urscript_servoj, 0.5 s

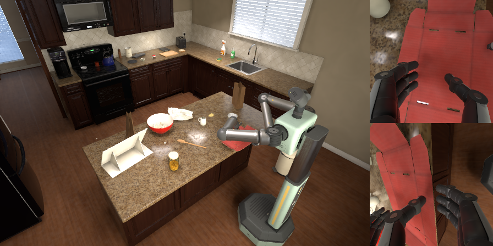R joints 101 -16 -135 135 -81 -43 67, 371 -67 934, 58 0 -82, -82 -1 -58, 20, tips 0 -20 145, 23 18 147, 0 18 147, -23 18 146. L joints 80 39 -96 109 -50 -10 157, 517 26 967, 18 -47 -86, -98 -9 -15, 52, tips 0 36 145, 23 -34 147, 0 -34 147, -23 -34 147. Torso joints 820. Base. Camera -435 1450 2303, 63 -51 -59, -63 -78 0
servoj([1.7644, -0.2801, -2.3589, 2.3615, -1.4127, -0.7477, 1.1671]) # right
rq_move(215) # right
set_thumb([0.000, -0.020, 0.145]) # right
set_index([0.023, 0.018, 0.147]) # right
set_middle([0.000, 0.018, 0.147]) # right
set_ring([-0.023, 0.018, 0.146]) # right
servoj([1.4008, 0.6777, -1.6731, 1.9097, -0.8780, -0.1760, 2.7467]) # left
rq_move(150) # left
set_thumb([0.000, 0.036, 0.145]) # left
set_index([0.023, -0.034, 0.147]) # left
set_middle([0.000, -0.034, 0.147]) # left
set_ring([-0.023, -0.034, 0.147]) # left
set_torso([0.820])
set_base([0.000, 0.000, 0.0000])

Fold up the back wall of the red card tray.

servoj([1.7328, -0.3598, -2.4011, 2.3459, -1.4807, -0.7692, 1.2941]) # right
rq_move(216) # right
set_ring([-0.023, 0.018, 0.147]) # right
servoj([1.3598, 0.7100, -1.6797, 1.9427, -0.8167, -0.2252, 2.7122]) # left
set_thumb([0.000, 0.035, 0.145]) # left
set_middle([0.000, -0.035, 0.147]) # left
set_ring([-0.023, -0.035, 0.147]) # left
set_base([0.000, 0.000, 0.0001])
